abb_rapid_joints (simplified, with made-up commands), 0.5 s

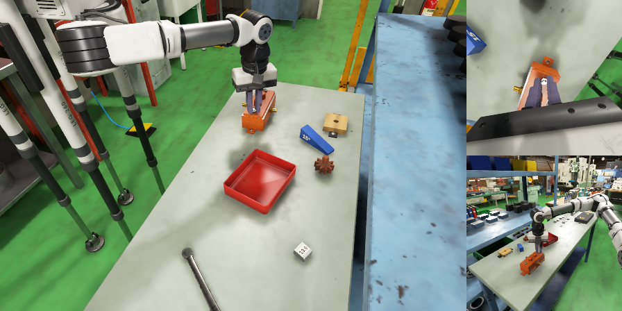R joints 62 109 -90 115 -72 82 111, 680 -28 68, 0 -1 -100, -86 -50 1, 12. Torso joints 582. Base. Camera 820 -701 536, -21 69 -69, 96 26 -4
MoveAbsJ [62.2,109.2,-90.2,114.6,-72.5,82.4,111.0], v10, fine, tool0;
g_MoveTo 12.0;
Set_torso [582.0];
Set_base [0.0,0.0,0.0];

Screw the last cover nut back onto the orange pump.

MoveAbsJ [62.2,109.5,-90.2,114.4,-72.0,82.2,141.9], v10, fine, tool0;
g_MoveTo 2.2;
Set_torso [581.1];
